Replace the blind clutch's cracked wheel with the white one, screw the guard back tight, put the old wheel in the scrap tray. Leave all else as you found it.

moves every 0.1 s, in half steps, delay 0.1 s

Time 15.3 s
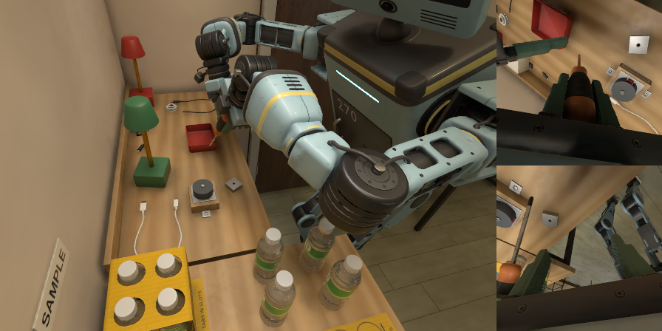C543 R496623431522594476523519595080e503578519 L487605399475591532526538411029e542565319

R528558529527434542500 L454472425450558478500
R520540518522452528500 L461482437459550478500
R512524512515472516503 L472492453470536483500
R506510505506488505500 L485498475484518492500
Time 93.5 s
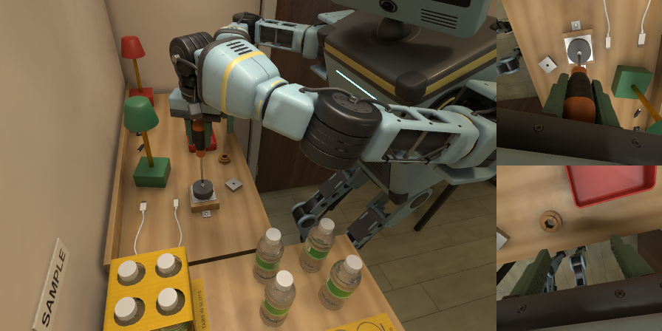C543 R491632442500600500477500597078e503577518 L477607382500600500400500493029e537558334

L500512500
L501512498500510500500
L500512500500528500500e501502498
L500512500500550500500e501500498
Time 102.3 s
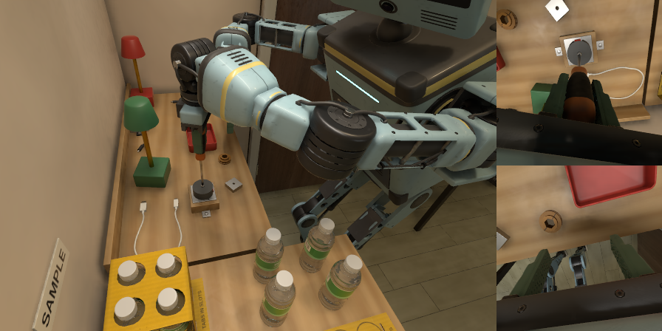C543 R491632442500600500477500597078e502577518 L477609382500600500487500401029e536563334

L500494500501472498500
L500482500501442498500
L500480500500416500500
L500490500500396500500e503488499
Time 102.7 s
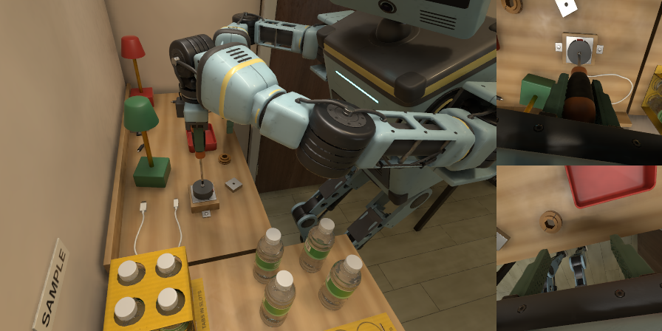C543 R491632442500600500477500597078e502577518 L477607382500600500526500403029e536562334

L500498500500388500500
L499500502500386500500
L499502502501386498500
L500500500499386497500e501496503
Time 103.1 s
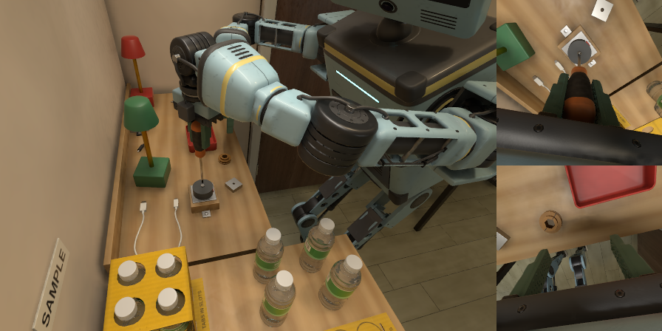C543 R491632442500600500477500597078e503577518 L477607383500600501590500457029e537562334

L500500500498386499500
L500498500500386500500e500492500
L500498500500386500500
L498500499500386500500
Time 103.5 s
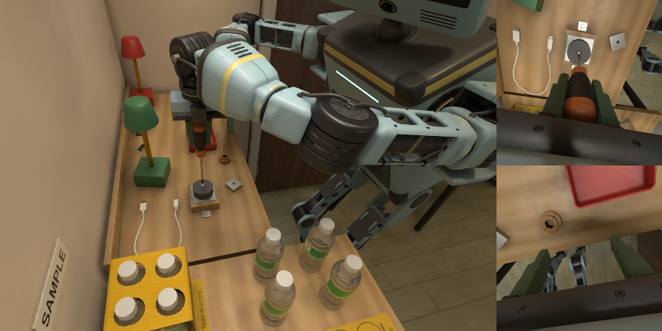C543 R491632442500600500477500597078e502577518 L477607382500600500591500541029e537560334

L500500500501386498500e503492499
L500500500501386498500
L500498500500386500500
L500502500500386500500e500494500
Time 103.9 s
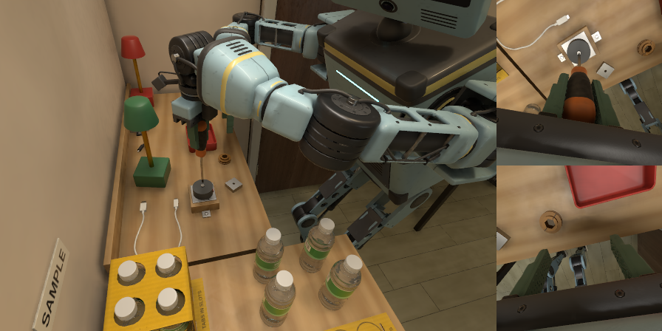C543 R491632442500600500477500597078e503577518 L477607382500600500538500592029e537559334

L500500500500386500500
L501498498501384498500
L501498498501384498500e499492502
L501500498500386500500
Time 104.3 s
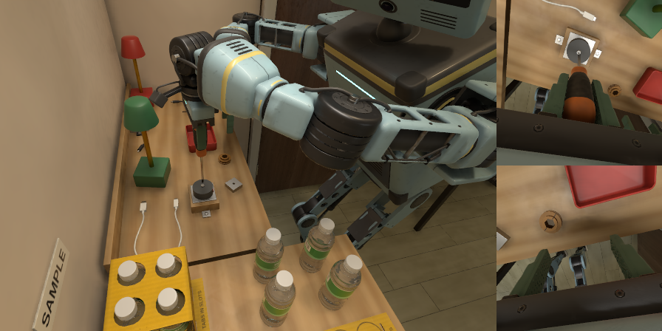C543 R491632442500600500477500597078e503577518 L477607382500600501454500589029e537558334

L500500500500386500500
L500500500500386500500e502488501
L500504500501386498500
L502508501501394498500
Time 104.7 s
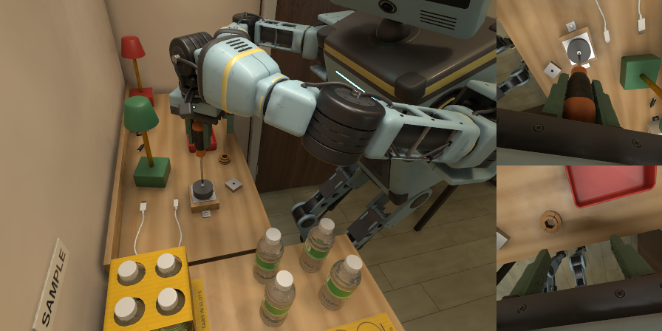C543 R491632442500600500477500597078e502577518 L477607382500600500401500511029e537556334

L500512500500434500500
L500512500
L500512500500510500500
L500512500500528500500
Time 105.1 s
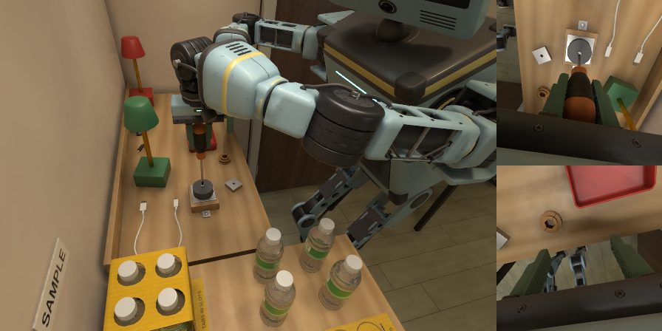C543 R491632442500600500477500597078e502577518 L477609382500600500401500483029e537557334

L499510502500550500500e500504500
L499512502500572500500e501504498
L498510499500592500500e499510497
L498510499500606500500e496514500
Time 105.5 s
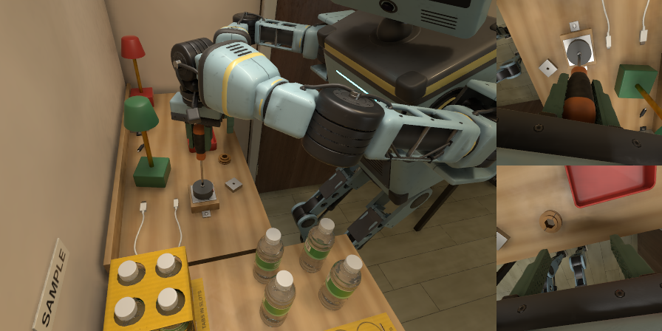C543 R491632442500600500477500597078e502577518 L477610382500600500407500536029e537558334

L498510499501612498500e497512501
L499510502500612500500e497510501
L499510502500612500500e501508498
L500510500502612501500
